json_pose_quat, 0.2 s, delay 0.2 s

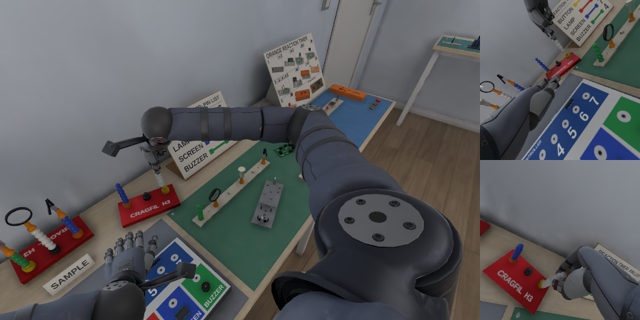R 599 -275 132, -1 0 -100, 98 -21 -1, 1, tips 16 36 124, 16 59 125, 7 45 63, -10 43 56, -22 41 51. L 403 -91 51, 9 -4 -99, -92 38 -10, 29, tips 56 -104 74, 26 -143 97, 4 -153 102, -18 -145 98, -40 -123 85. Base. Head -50 42. Camera 104 -64 602, 48 -56 -67, -76 -65 0
{"right": {"position": [0.599, -0.275, 0.132], "rotation": [0.002, -0.778, -0.628, 0.002], "gripper": 0.001, "thumb": [0.016, 0.036, 0.124], "index": [0.016, 0.059, 0.125], "middle": [0.007, 0.045, 0.063], "ring": [-0.010, 0.043, 0.056], "little": [-0.022, 0.041, 0.051]}, "left": {"position": [0.403, -0.091, 0.051], "rotation": [0.028, -0.557, 0.829, -0.042], "gripper": 0.029, "thumb": [0.056, -0.104, 0.074], "index": [0.026, -0.143, 0.097], "middle": [0.004, -0.153, 0.102], "ring": [-0.018, -0.145, 0.098], "little": [-0.040, -0.123, 0.085]}, "base": [0.000, 0.000, 0.000], "head": [-0.867, 0.740]}

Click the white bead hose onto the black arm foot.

{"right": {"position": [0.625, -0.231, 0.127], "rotation": [-0.002, -0.774, -0.633, 0.001], "gripper": 0.000, "thumb": [0.019, 0.059, 0.114], "index": [0.021, 0.036, 0.115], "little": [-0.021, 0.041, 0.051]}, "left": {"gripper": 0.030, "thumb": [0.057, -0.104, 0.074], "index": [0.027, -0.143, 0.097]}}
